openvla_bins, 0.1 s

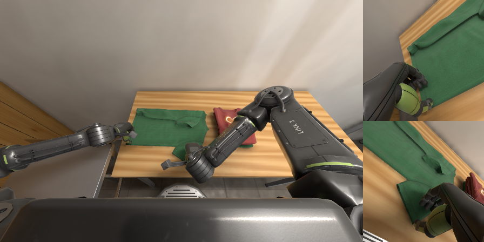R 36 176 568, 0 63 78, -1 -78 63, 31, tips 15 24 124, 21 70 125, 4 70 125, -13 71 122, -27 72 109. L -264 84 630, 0 61 79, 0 79 -61, 31, tips 15 -24 124, 21 -69 125, 4 -70 125, -12 -71 121, -28 -72 109. Base. Head 0 55. Camera 599, 0 -57 -82

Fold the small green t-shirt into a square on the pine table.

128 128 129 131 128 128 82 128 128 128 128 128 128 128 128 128 128 128 128 128 128 128 128 130 129 128 128 128 82 128 128 128 128 128 128 128 128 128 128 128 128 128 128 128 128 128 128 128 128
